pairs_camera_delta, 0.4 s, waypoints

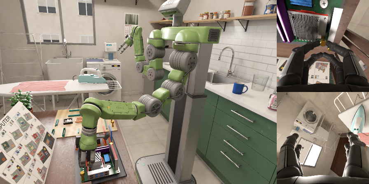R -131 -430 1600, -47 34 81, -56 59 -58, 126, tips 18 -74 147, 18 74 147, -18 74 147, -18 -74 147. L -231 307 716, -19 95 25, 43 31 -85, 12, tips 19 14 147, 18 -14 146, -18 -6 144, -18 6 144. Base. Camera 1381, 4 -94 -34

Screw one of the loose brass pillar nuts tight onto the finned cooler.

R: position x=+0 y=+0 z=+0 thumb thumb_x=+0 thumb_y=+0 thumb_z=+0 middle middle_x=+0 middle_y=+0 middle_z=+0 ring ring_x=+0 ring_y=+0 ring_z=+0 | L: position x=+0 y=-4 z=+14 rotation rx=-2.0 ry=+49.5 rz=+18.1 grip=-12 thumb thumb_x=+0 thumb_y=-10 thumb_z=-4 index index_x=+0 index_y=+12 index_z=-4 middle middle_x=+0 middle_y=+7 middle_z=-3 ring ring_x=+0 ring_y=-7 ring_z=-3 | base forward=+1 left=+1 turn_left=+0.0
